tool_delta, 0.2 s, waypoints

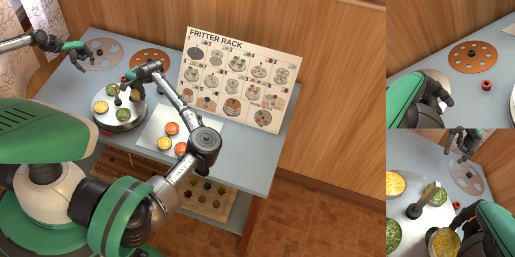R -219 1113 927, 1 100 0, -63 1 77, 31, tips 15 15 124, 15 78 125, 6 44 63, -10 41 57, -22 41 52. L -427 1117 1066, 33 91 -24, -58 -1 -82, 20, tips 15 -22 124, 15 -71 125, 6 -44 74, -10 -40 66, -21 -39 60. Base. Camera 1213, -1 83 56, 100 1 0

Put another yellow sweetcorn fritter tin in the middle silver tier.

R509512509500500500485t501515498i501485497m500501500r500501499l500501499 L500500500500500500499t500500501i500500500m500500500r500500500l500500500
